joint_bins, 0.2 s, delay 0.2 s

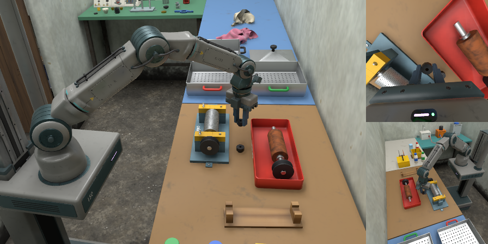R joints -28 53 9 67 -8 60 -19, 605 355 931, 1 1 -100, 84 -54 1, 28. Torso joints 545. Camera 646 -730 1647, -20 81 -55, 98 20 -5

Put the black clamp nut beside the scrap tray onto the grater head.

134 123 146 132 114 133 60 0 128
